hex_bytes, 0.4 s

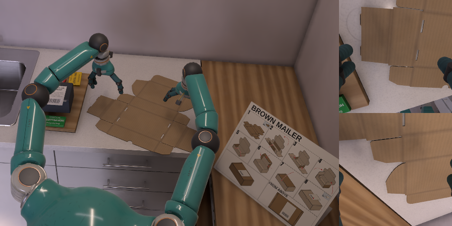R 170 1231 1334, -4 96 28, -91 -15 40, 126, tips 0 -75 146, 12 74 147, -12 74 147. L -143 1203 1379, 11 99 10, 93 -7 -35, 105, tips 0 62 147, 12 -59 147, -12 -59 147. Base. Camera 2246, 6 69 72, 100 -9 0

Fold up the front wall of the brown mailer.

8437C4975800800800000800800800800800800800800800B6A8E898976096481B60580075E80B80085F80680085F806800800800
